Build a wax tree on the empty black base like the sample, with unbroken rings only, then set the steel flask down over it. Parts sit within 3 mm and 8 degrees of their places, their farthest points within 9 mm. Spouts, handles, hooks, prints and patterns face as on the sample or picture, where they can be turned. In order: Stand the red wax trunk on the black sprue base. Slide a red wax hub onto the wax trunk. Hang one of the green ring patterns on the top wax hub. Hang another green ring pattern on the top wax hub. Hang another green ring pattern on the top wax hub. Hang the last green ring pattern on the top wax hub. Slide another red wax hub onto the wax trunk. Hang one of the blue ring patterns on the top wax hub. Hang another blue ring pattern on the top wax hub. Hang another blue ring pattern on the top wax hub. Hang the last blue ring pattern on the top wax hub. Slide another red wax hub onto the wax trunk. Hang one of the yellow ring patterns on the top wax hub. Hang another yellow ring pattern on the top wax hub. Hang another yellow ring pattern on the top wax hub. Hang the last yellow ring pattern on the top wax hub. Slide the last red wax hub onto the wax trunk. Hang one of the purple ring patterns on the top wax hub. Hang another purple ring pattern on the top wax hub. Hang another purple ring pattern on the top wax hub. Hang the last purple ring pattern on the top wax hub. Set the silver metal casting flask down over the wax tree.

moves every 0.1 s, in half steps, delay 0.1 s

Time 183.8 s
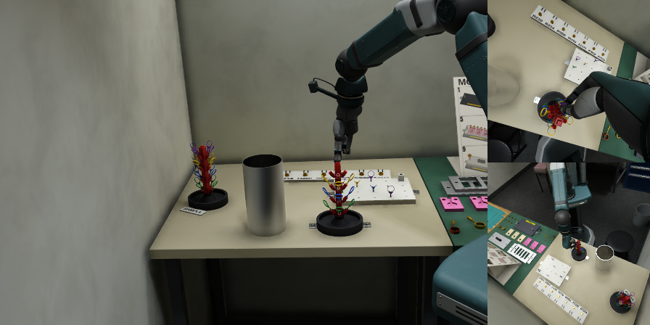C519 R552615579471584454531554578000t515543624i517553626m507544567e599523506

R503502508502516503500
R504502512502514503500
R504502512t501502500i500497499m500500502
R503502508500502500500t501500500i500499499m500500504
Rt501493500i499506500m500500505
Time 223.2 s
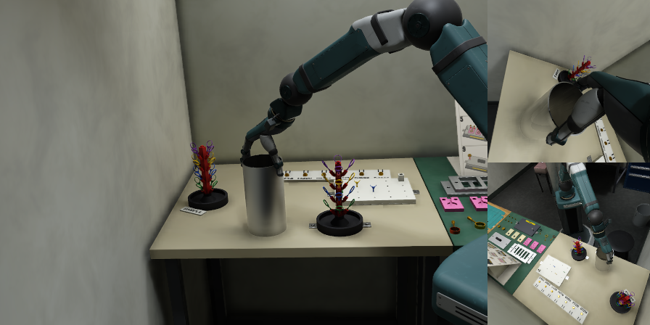C519 R505617578500600500430500572096t515491623i521605623m504601626e584527502

hold
R500498500m501480499
R500490500
R498478501
R498462501
R500450500
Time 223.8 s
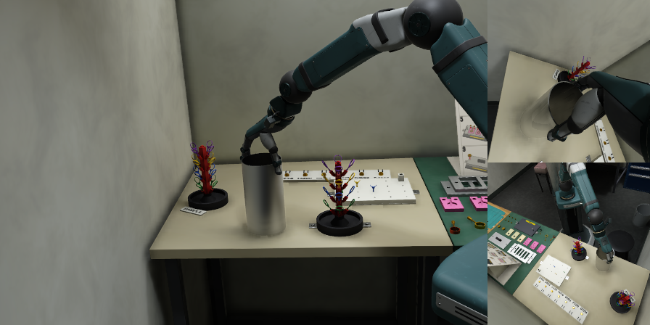C519 R505613578500600500430500572095t515494624i521605623m504602625e584527501

R502452499
R500462500
hold
R503492500
hold
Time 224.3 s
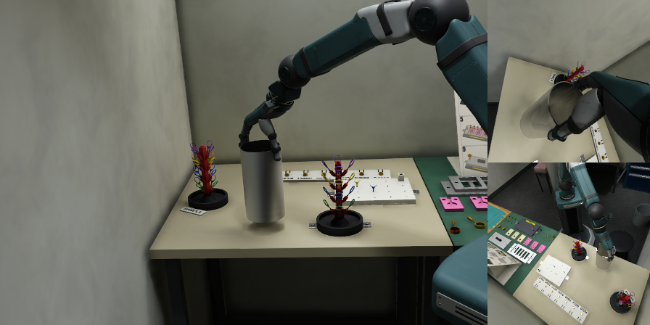C519 R505607578500600500430500572094t515494624i521605623m504602625e586525500

hold
R500492500
R502486499
R503474498
R510454497501502502500
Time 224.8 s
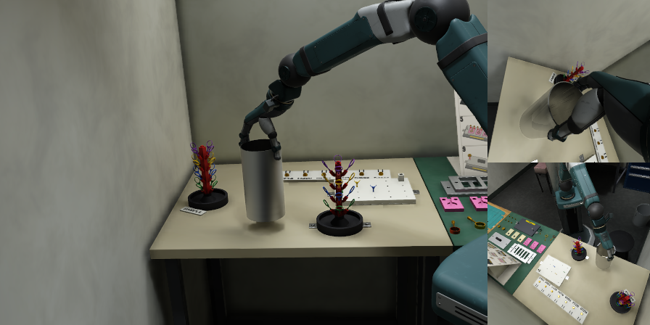C519 R505605578500600500430500572094t515494624i522604623m504602625e586524499

R520434497
R538416496501506502500
R549404494501508502500
R556394494500508503500
R559392494501510502500t500543499i499470504m501478500
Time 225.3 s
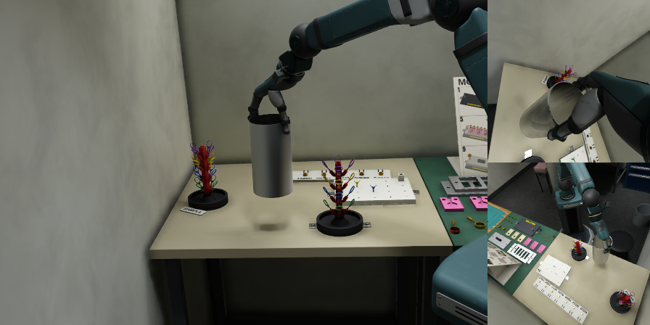C519 R516582577498600501435498576094t515494623i522604623m504602625e596518492

R566398494501510502500
R575408492501510502500
R591426489500512500500
R604446489499514498500
R604466489498514497500
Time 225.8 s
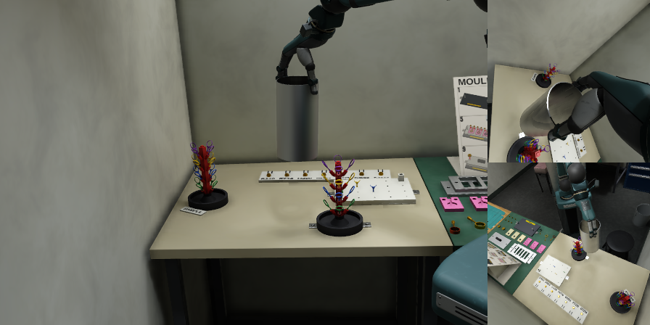C519 R535565574497600501442497582094t515494624i522604624m504602626e608511481

R593482492499512496500
R572504494499508496500
R550520496499506498500
R527524499499504498500
R513520500
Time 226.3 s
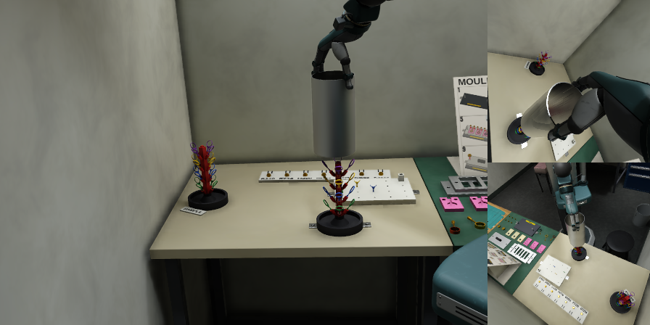C519 R551566572500600501449499586094t515494624i522604624m504602626e615510473

hold
hold
R500496500t502544498i497470503
hold
hold
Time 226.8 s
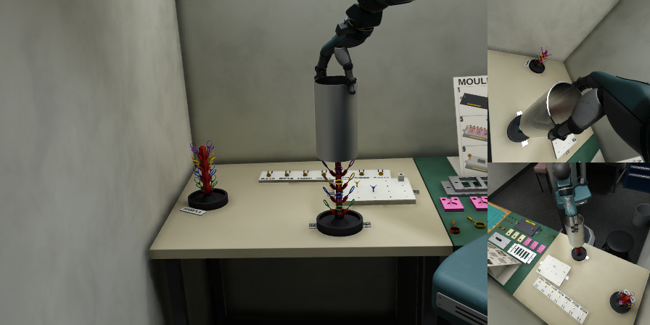C519 R551568573500600500449500586092t515495624i521603624m503601626e615510474

hold
R502504499500498497500
R500518500499496496500
R500540500
R500558500
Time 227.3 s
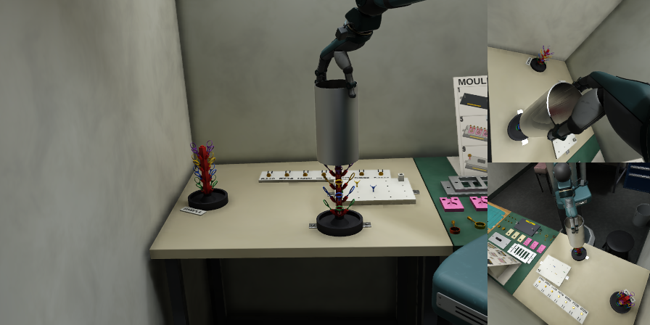C519 R551574573502600500447501585093t516494624i521604623m503602626e614510475

R502570499
R502578499
R500582500
R500582500
R502582499
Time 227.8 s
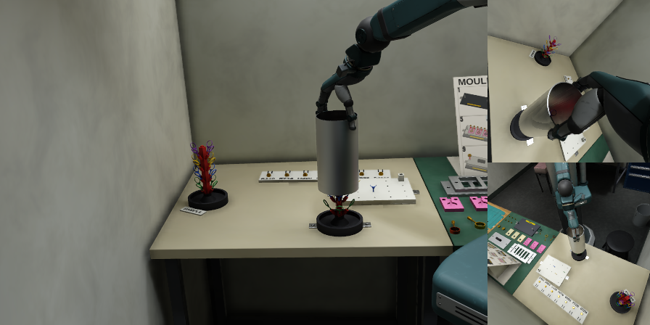C519 R551594573502600500447501585093t515494624i521603623m503602626e612511479

R502578499
R500564497
R499546498t500543498
R500522500
hold
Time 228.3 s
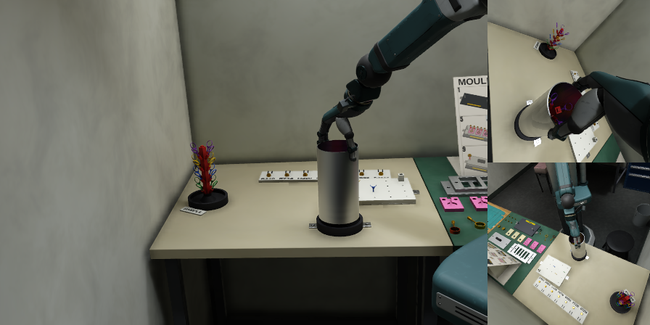C519 R551609573502600500447501585092t515495624i521603623m503602626e608512485

hold
hold
hold
hold
R500500497
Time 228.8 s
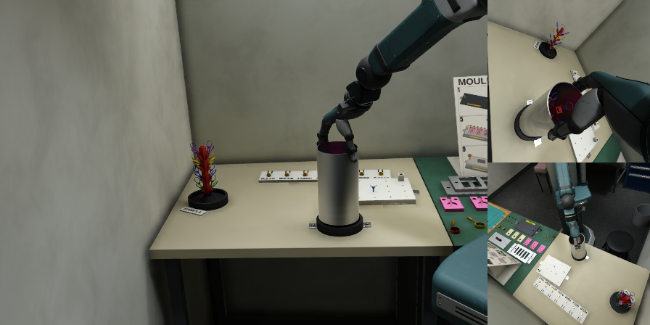C519 R551609573502600500447501585093t515495624i521604623m503602626e608512485

R500504497502498499500
R500510497
R500512500
R500516500
R500520500
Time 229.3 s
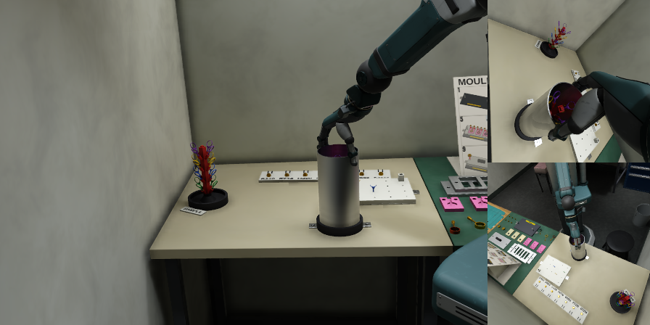C519 R551612573502600500446501584093t515494624i521604623m503602626e607513486

R500524500
R500528500
Rt500541499i499470504m502477499
Rt502545498m501482499
hold
hold
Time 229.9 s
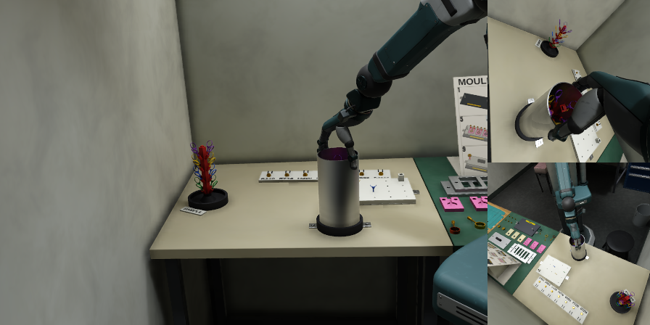C519 R551613573502600501446501584094t515494624i521604624m503602626e607513487

hold
hold
R500524500
R502528499
R502530499
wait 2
R500512500
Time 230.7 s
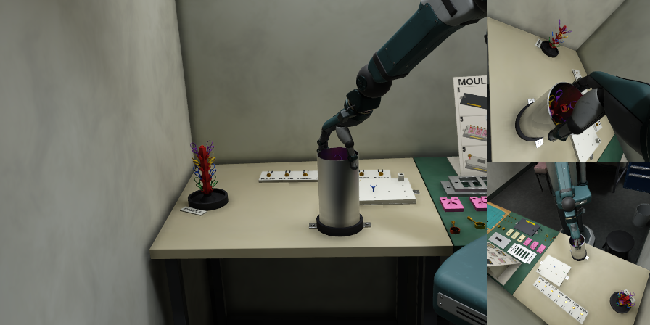C519 R551614573502600501446501584094t514494624i521604624m503602626e607513487

R500502500t502535500i499478503m501486500
R500498500t501512502i500493502m500496500
Rt500499500i500502500m500501500
Rt500497500i500503500m500503500
Rt500496500i500503500m500505500
Rt501488495i500510495m501515492
